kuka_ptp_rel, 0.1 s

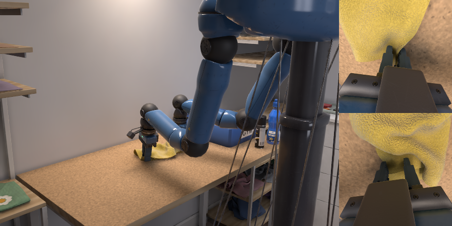R joints -20 16 88 0 -104 -70, 507 -61 20, 0 0 -100, 100 -1 0, 35. L joints -10 10 95 1 -96 -99, 524 134 17, 15 -5 -99, -93 32 -16, 15. Torso joints 636. Base. Camera -602 1085 615, 69 -67 -26, -69 -72 1

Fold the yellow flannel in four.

L: PTP_REL {A1 -0.02, A2 -0.26, A3 0.26, A4 0.04, A5 0.66, A6 0.43}
L: GRIP(9.5)
